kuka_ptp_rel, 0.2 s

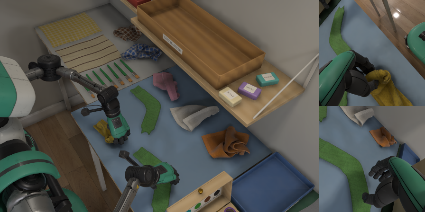R joints 68 96 -61 130 67 -52 37, 463 -326 83, 0 0 -100, 99 11 0, 42, tips 15 18 124, 21 75 125, 4 76 125, -13 76 122, -27 78 109. L joints 86 25 -79 102 82 -79 -20, 436 -26 37, 3 32 -95, 7 95 32, 11, tips 15 -35 123, 21 -61 125, 4 -61 125, -13 -57 122, -28 -59 109. Torso joints 172. Base. Camera 144 -751 1092, 39 54 -75, 82 -58 1

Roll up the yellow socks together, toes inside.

R: GRIP(42.6)
L: PTP_REL {A1 -3.16, A2 4.31, A3 2.86, A4 2.49, A5 1.59, A6 4.98, A7 -2.54}
L: GRIP(0.0)
L: SET_thumb({thumb_x 0.9, thumb_y -1.1, thumb_z -0.2})
L: SET_little({little_x 0.0, little_y 0.9, little_z 0.0})
